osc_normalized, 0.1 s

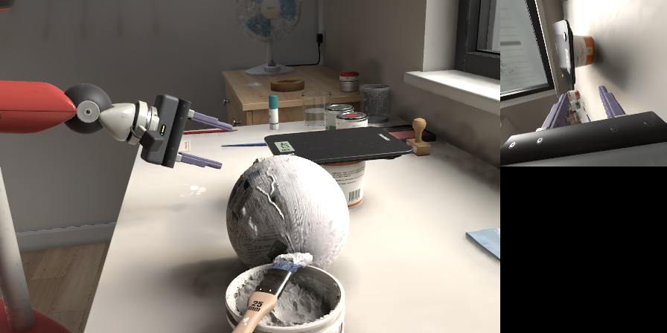R 395 349 862, 48 78 -40, -9 -41 -91, 56. Camera 942 -256 1091, -59 74 -32, 79 61 -6

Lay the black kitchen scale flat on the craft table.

[0.062, 0.010, -0.013, 0.094, -0.036, -0.050, -0.01]
